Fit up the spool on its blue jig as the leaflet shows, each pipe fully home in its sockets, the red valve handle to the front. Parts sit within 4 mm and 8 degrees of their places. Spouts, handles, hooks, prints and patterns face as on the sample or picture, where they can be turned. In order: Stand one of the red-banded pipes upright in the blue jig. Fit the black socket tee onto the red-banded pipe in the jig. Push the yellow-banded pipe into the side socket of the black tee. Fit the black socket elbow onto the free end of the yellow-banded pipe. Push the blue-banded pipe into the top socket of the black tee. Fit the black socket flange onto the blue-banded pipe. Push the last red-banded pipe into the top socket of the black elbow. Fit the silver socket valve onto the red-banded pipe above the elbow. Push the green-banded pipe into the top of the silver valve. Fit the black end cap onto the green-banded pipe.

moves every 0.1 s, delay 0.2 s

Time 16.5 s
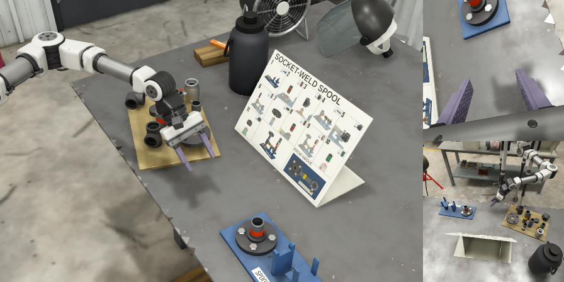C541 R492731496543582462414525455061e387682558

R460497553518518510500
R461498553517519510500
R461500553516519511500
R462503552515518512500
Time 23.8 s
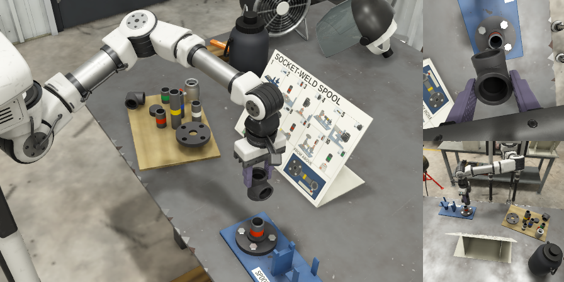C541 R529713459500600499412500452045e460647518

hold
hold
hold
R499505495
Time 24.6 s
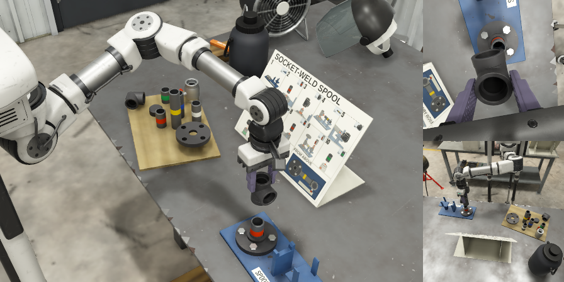C541 R530716456500600499412500452045e463648517

R498516493
R499508497
hold
hold
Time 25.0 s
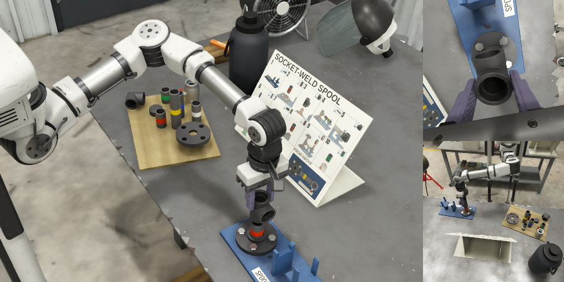C541 R529725451500600499412500452045e466652515

hold
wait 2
R499501500
R499503500
R499504500
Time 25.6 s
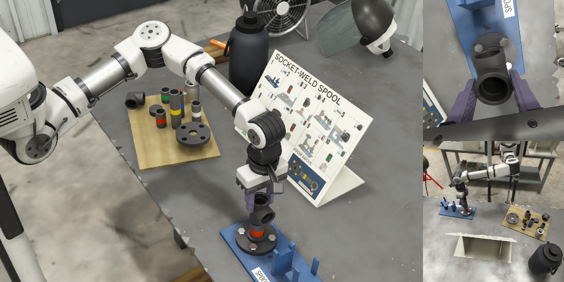C541 R529726450500600499412500452045e466652515

R499504500
R500503500
R500502500
R500503500
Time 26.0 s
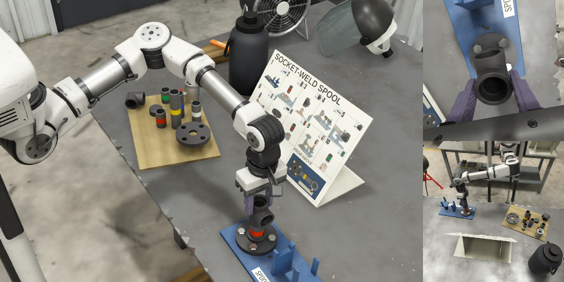C541 R529728450500600499412500452045e466653515

R500504500
R500504500
R500504500
R500504500
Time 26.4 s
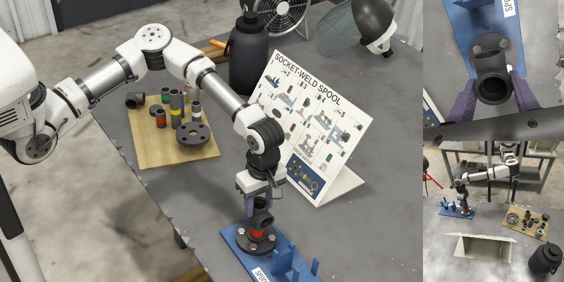C541 R529730450500600499412500452045e467654515

R500504500
R500502500
R499501500
hold
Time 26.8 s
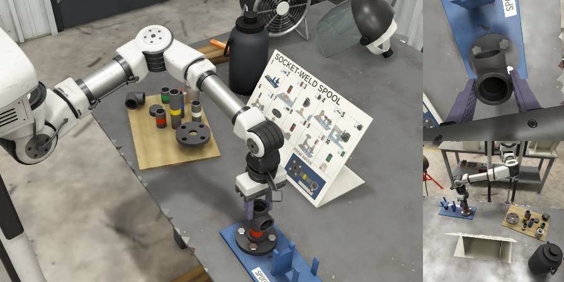C541 R529732450500600499412500452045e467655515

hold
R500499500
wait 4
R500500500500500500510
hold
hold
hold
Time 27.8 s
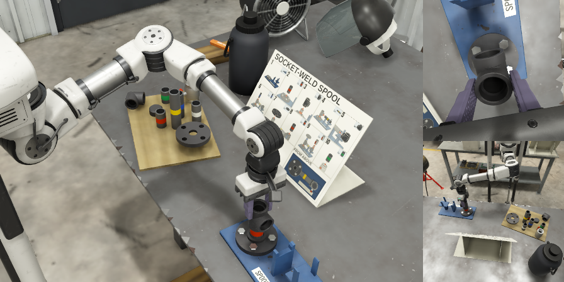C541 R529732450500600499412500452047e467655515

hold
hold
R500492500
R499482501
R496469506501499499500
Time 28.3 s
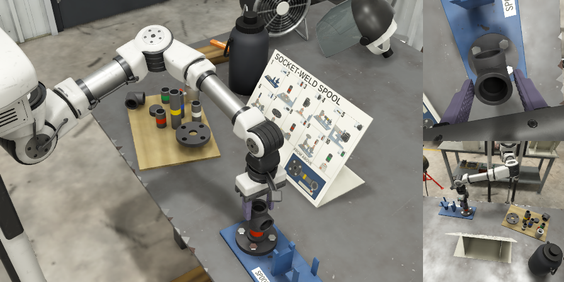C541 R529732450500600499412500452055e467655515

R492462514501497496500
R482466528499492491500e464488532
R473476542498489487500e447496546
R469488550498487485500e435496547
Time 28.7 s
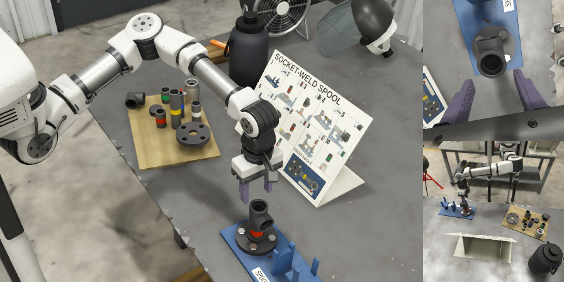C541 R526718455505600500414504449055e462648518

R468497551498486484500e428497542
R467501551497487484500
R467502551496487484500
R467502552494487484500
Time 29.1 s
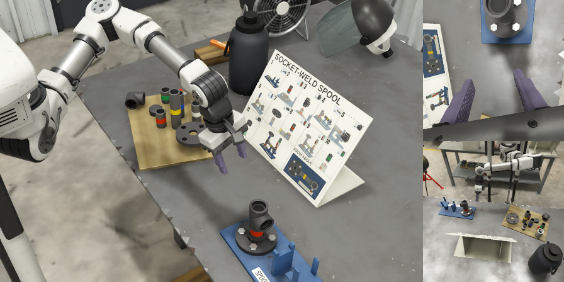C541 R512713476528596500429521433055e435647537

R467503552494488484500
R466504552493488485500
R466504552492488485500
R467505552492489484500
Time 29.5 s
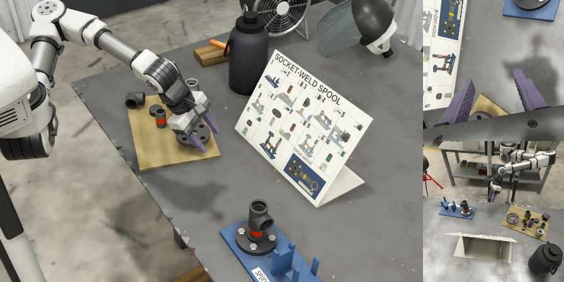C541 R498714499551586499449529419055e397654548

R467506551492489484500
R466506551491490484500
R466507551490491484500
R466508552489491484500
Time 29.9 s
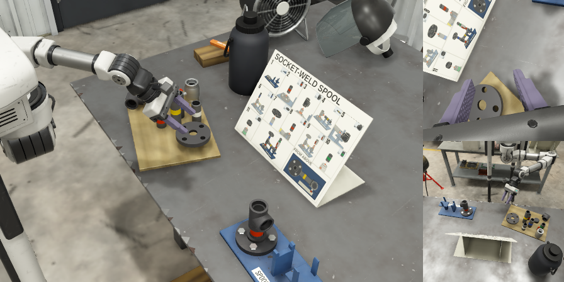C541 R483716521570571499471528408055e357672541

R466508551489492485500
R466508551489493485500
R468508550489494484500e488559462
R475509546489495485500e502558472
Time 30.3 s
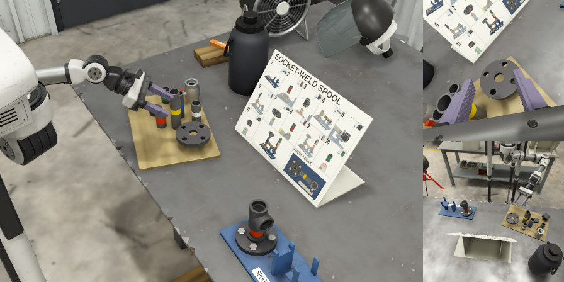C541 R468719544585552499488517402055e333691521

R484510540490496487500
R496509527493497492500
R506507515497498496500
R507504506499499498500
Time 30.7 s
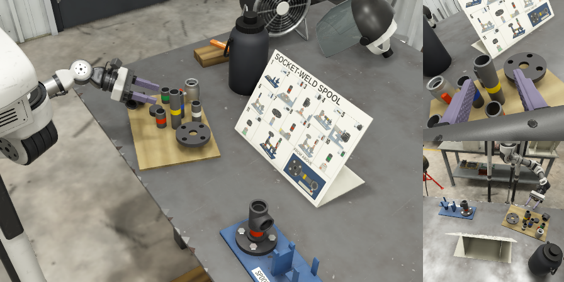C541 R459723563595533499498502400055e332715508

hold
hold
R500500500
R501501500500500501493
R506503500
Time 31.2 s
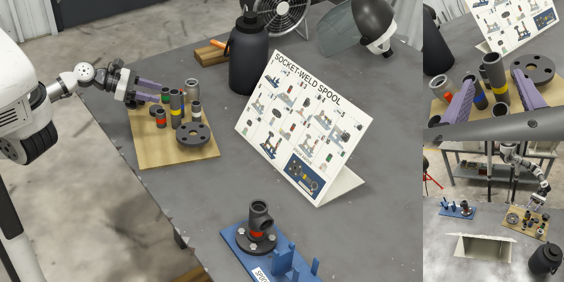C541 R461725565595530499499500400055e335719509

R512505499
R516506499
R517506499
R517506499
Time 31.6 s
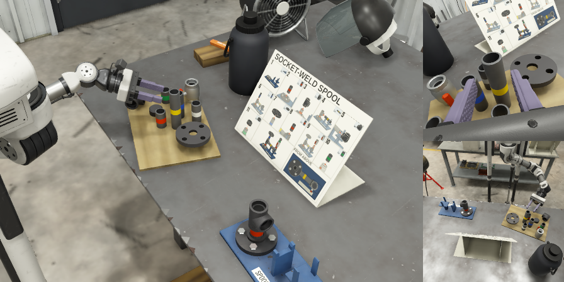C541 R463726565595531499499500400048e336718511

R517505499
R516505500501500500500
R513505500
R508503500500500500500
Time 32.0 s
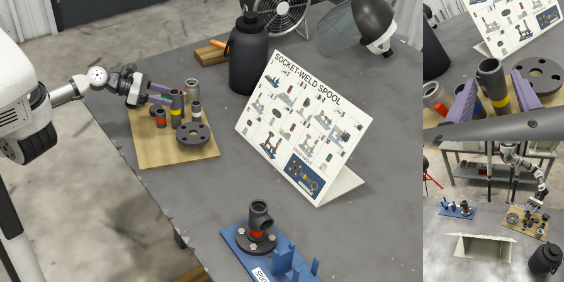C541 R471729565595531499499500400048e340719515

hold
hold
hold
R499499500500500500460
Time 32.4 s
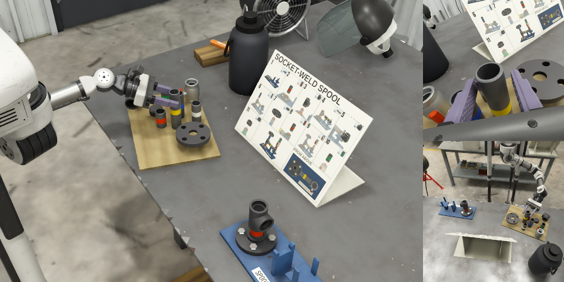C541 R475730565595531499499501400048e343719517

R500500500500500500460
R500500500500500500460
hold
R500500500500500500464
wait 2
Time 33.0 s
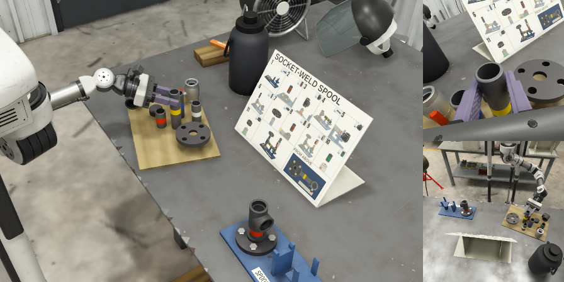C541 R475730565595531499499500400033e342719517

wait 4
R500491500
R501480499
R503466495501500501500
R505457488503500503500
R512456476506501506500
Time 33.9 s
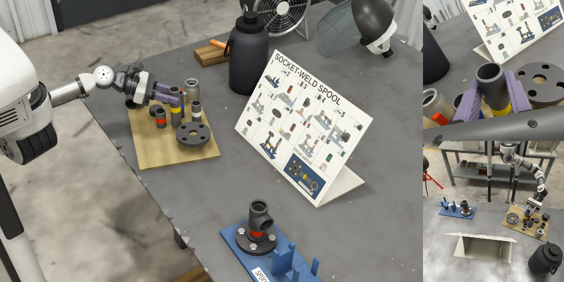C541 R475726565595531499499500400033e342716519

R518461464509502509500
R523474454510503512500e510423525
R526485449511503514500e523426525
R527492446512503515500e536441525
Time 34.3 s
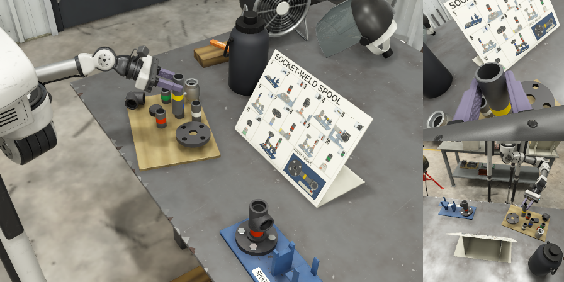C541 R480709555592540500497509400033e340693527

R527494446512504515500e546454525
R527495447511505514500e555459523
R528495447510506514500e566456519
R527495446510506515500
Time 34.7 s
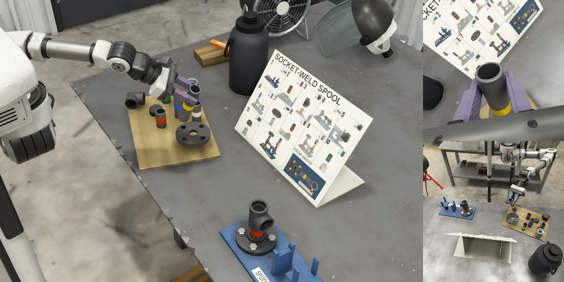C541 R492705531580560504487524404033e354666539

R527495446511506515500e583467508
R527496446510507516500e586485506
R527497446509507516500e589493499
R527497445509508516500e591499490
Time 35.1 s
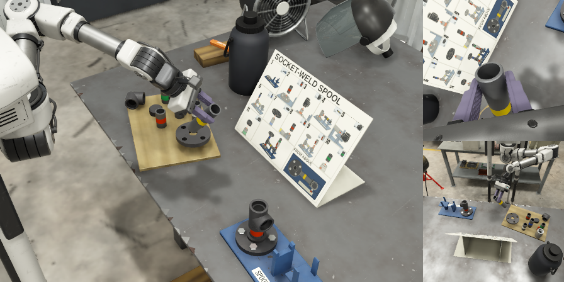C541 R504703508565575509472535410033e386648545

R526497444509508516500e590500480
R526498444508508516500e587505471
R526498445507509516500e580502461
R526499444507509517500
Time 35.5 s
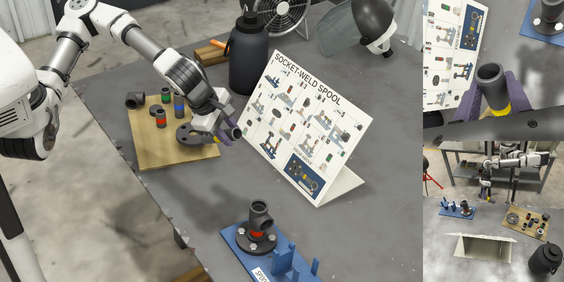C541 R515703484546588514454537419033e426647541

R526499444507509517500
R526499444506510516500
R526499445505510516500
R526500445504509517500
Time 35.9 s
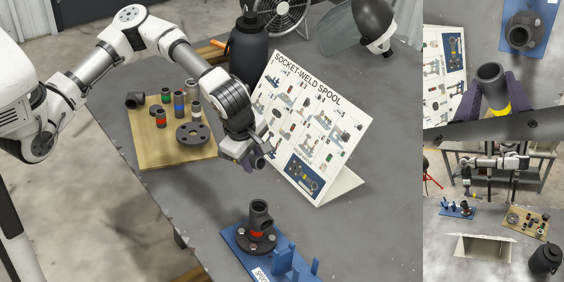C541 R527703460524595519435530430033e458646521

R526501445504509517500e540507425
R526508446503509516500
R524518450503508515500
R519535461502506512500
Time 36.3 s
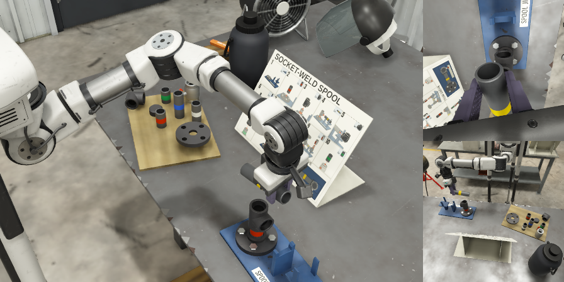C541 R538704436502597523420515442033e478648491

R513547473501504509500
R507550487501502505500
R503545496501501501500
R501533500
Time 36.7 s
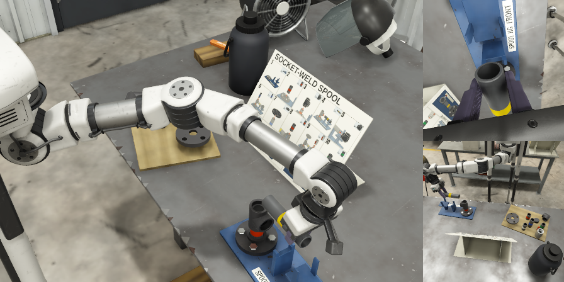C541 R546718418486595526413500451033e487661463

R500521501
R500510501
hold
hold
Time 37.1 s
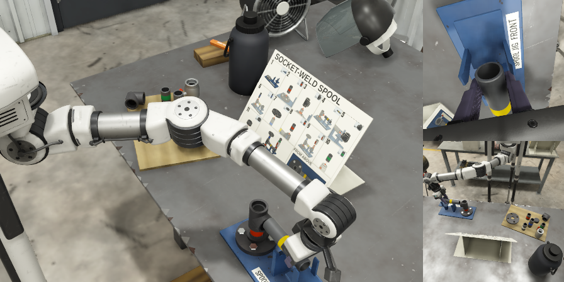C541 R547734416485595526412500452033e488669461

hold
R499498500501500501500
hold
R499500501
R499503502
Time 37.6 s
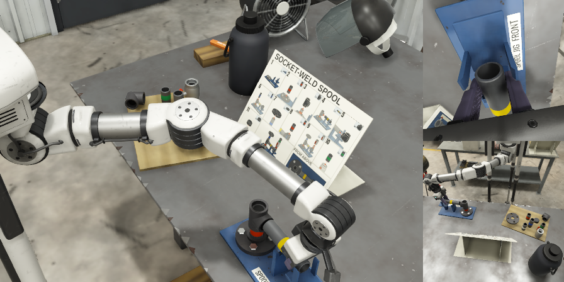C541 R547735417485595526412500452033e488670461

R499504502
R499503501
R499502501
R499501502
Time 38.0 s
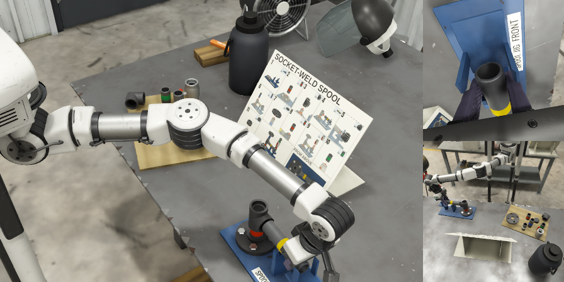C541 R547736417485595526412499452033e488670461

R499500502
R498498503
R497498504
R497498505
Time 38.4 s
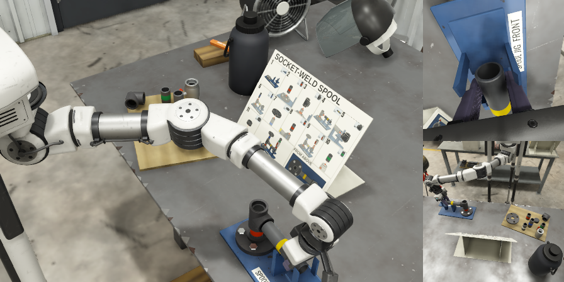C541 R547738418485595526412499452033e488671462

R497498505
R497498505
R497498504
R497498505
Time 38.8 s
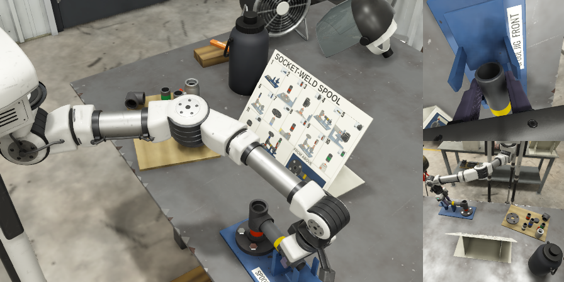C541 R546738420485595526412499452033e488670465

R497498505
hold
hold
hold
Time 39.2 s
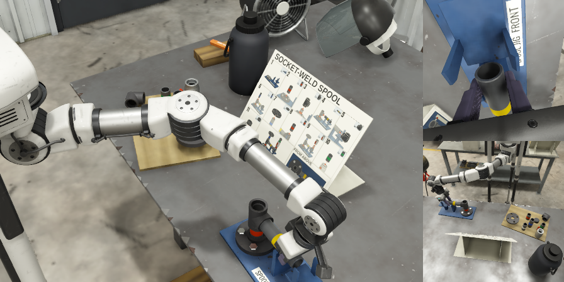C541 R544737422485595526412499452033e488670468

R499499500501501501500
R500499500
hold
R500499501
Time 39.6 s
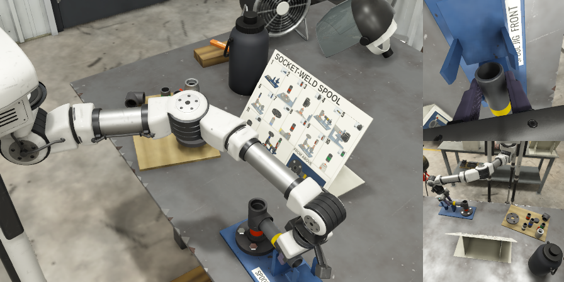C541 R544737422485595527412499452033e488670468

R499499502
hold
hold
hold
R500499500
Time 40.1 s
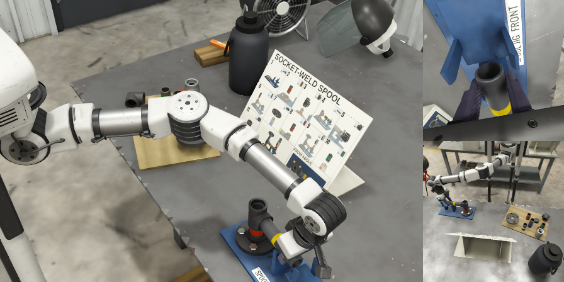C541 R544737422485595527412499452033e488670468

R500499500500501500500
hold
R499498502
hold
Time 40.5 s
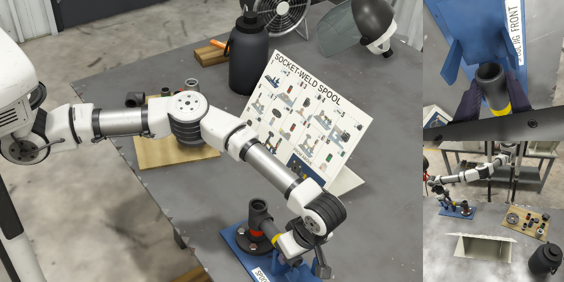C541 R544738422485595527412499453033e488670468

hold
hold
R500500500
R501500499
hold
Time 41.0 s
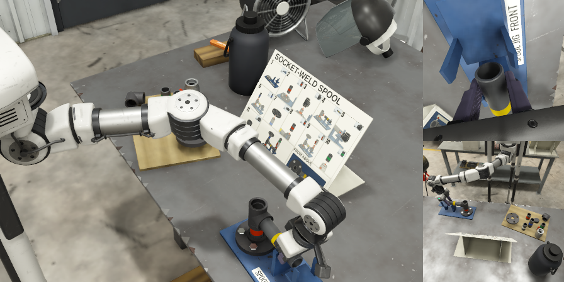C541 R544737422485595527412499453033e488670468

hold
hold
R500501500500501500510
hold
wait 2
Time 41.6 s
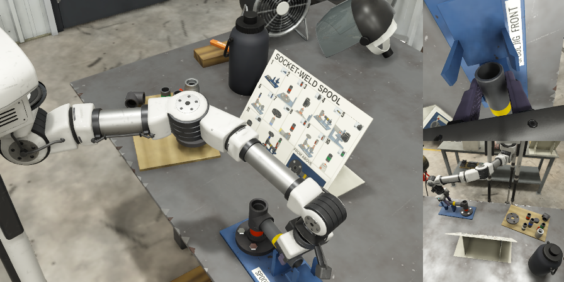C541 R545738422485595526412499453033e488670468

R500500500500500500500
hold
hold
hold
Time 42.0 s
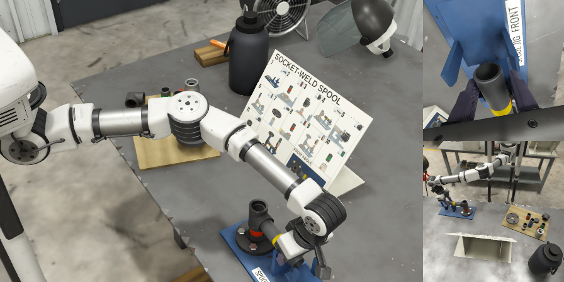C541 R545738422485595527412499453043e488670468

R501492498500500500518
R502481496
R501469497500501500500
R496462503501502500500
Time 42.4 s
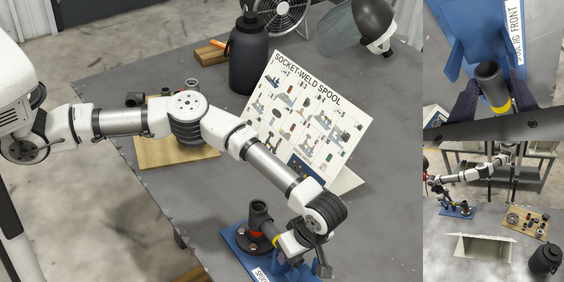C541 R545735421485595527412499453043e488670467

R484466521501503500500
R472476538501504500500
R465488548501505500500
R463497550502506500500
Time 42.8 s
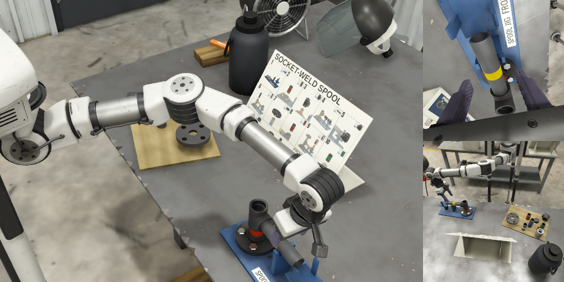C541 R541721426486595528410500457061e487661472

R463501551502505500500
R463501551502505500500
R462501551502505501500
R462501551502505501500
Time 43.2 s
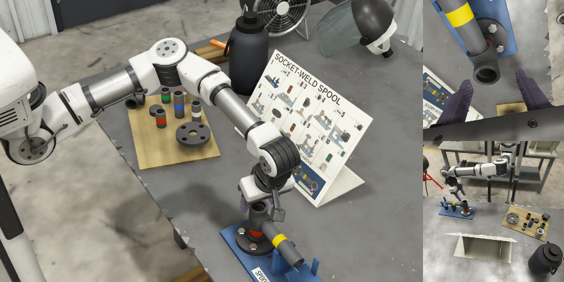C541 R525719448490594532407502464061e477654498

R463502551502505501500
R463502552502505501500
R463503551502505501500
R463503550502505501500
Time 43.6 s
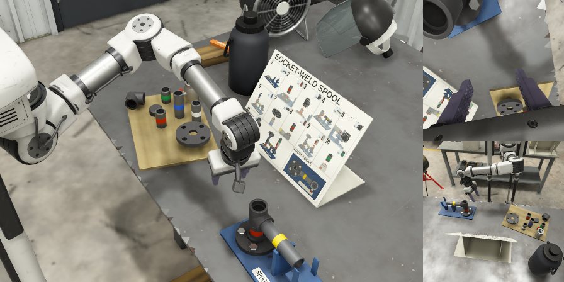C541 R509720470493593535404503472061e462650519

R463503550502505500500
R463503551502505501500
R463504550502505501500
R463504550502505501500e438500521
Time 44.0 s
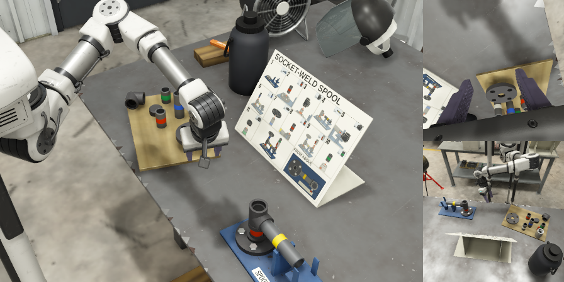C541 R493721493495592538402503480061e440647535

R463505550502505501500
R464505550502505501500
R464505549502505501500e435507507
R463506549502505500500e433519504
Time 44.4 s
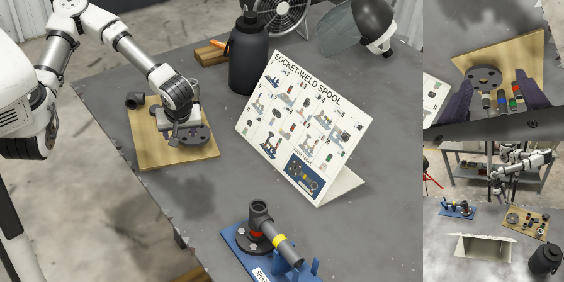C541 R477723515498591541401503488061e412646544

R464507550502505500500e432517498
R464507550503505501500e437509491
R463506550503505501500e441502484
R463507549503505501500e445501481
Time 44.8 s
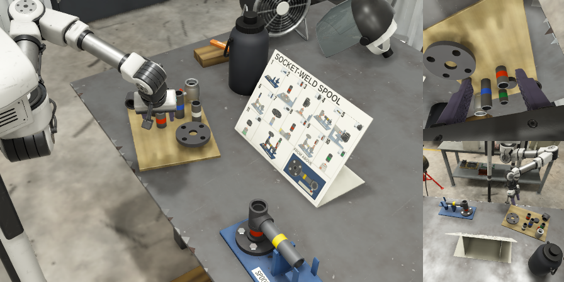C541 R461726537501590544400503496061e382651546

R464507550503505501500
R465509550502504501500
R467514549502504501500
R471519548502504500500
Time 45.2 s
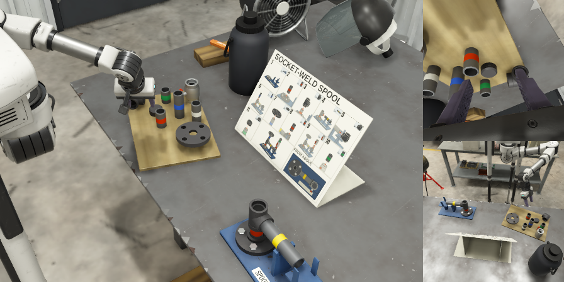C541 R445729559503588547400501504061e358652538

R479524542502503500500
R487526533
R495523522501501500500e500519504
R499517513
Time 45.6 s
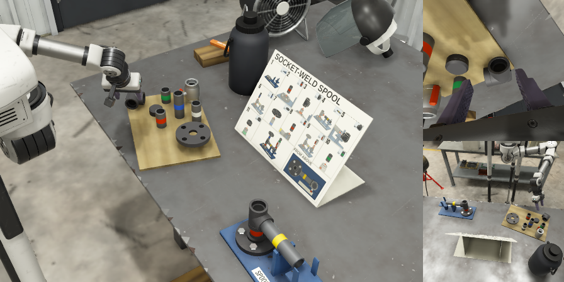C541 R434738579505587549400501509061e347657532

R500509506
hold
hold
hold
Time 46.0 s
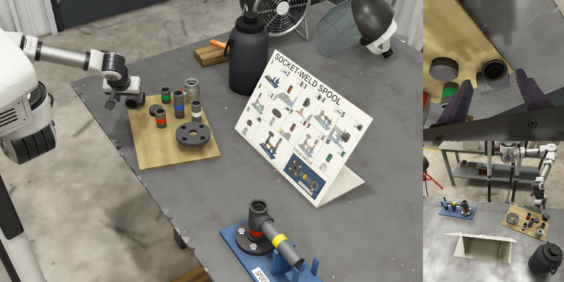C541 R433744584505587550400501510061e347663533

R500505503499500500500
R500511506
R500515508
R501515509
R501515508
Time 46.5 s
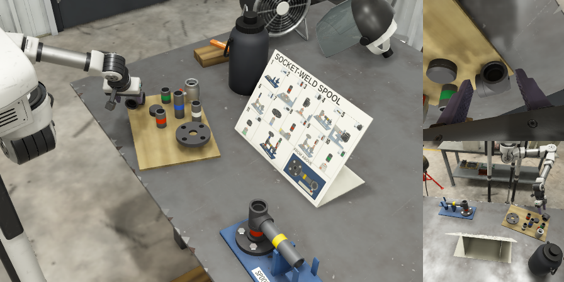C541 R433746585505587549400501510061e348664534

R501512507
R500507504
hold
hold
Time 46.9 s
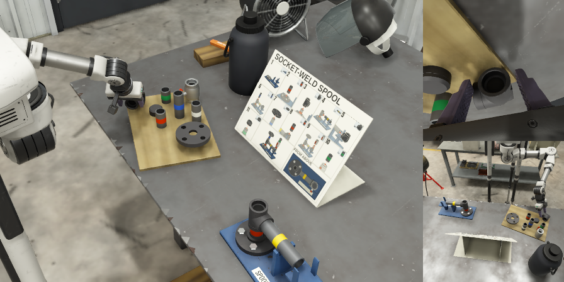C541 R433753589505587549400501510061e349668536

hold
R500500500500500501460
R500500500500500501460
R500500500500500500460
hold
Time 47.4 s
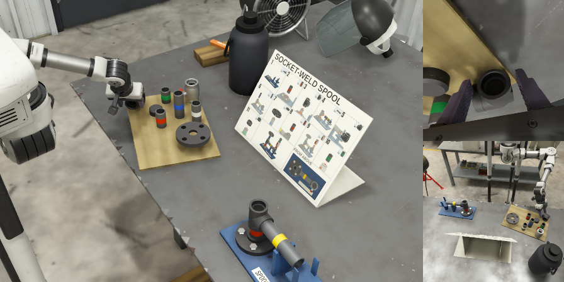C541 R433753589505587549400500510061e350668536

R500500500500500500460
R500500500500500500490
R500500500500500500490
R500500500500500500490
hold
